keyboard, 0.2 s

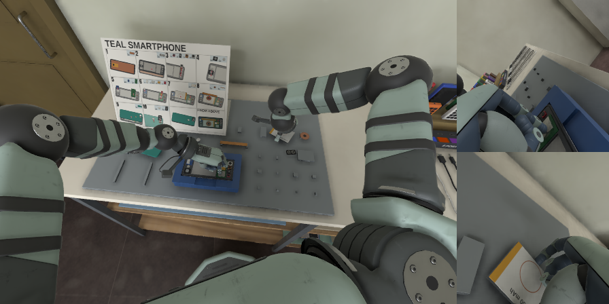R 201 608 473, 1 100 0, 58 -1 81, 38, tips 13 5 95, 13 74 96, 5 37 62, -8 34 56. L -28 573 295, 30 95 -3, -95 30 12, 0, tips 18 -37 67, 14 -41 105, 5 -36 63, -8 -34 56. Base. Head -18 57. Camera 629, 0 84 54, 100 0 0

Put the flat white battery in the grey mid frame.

R> f1 w1 x5 thumb 0 1 1 index 0 -1 0 L> d1 r10
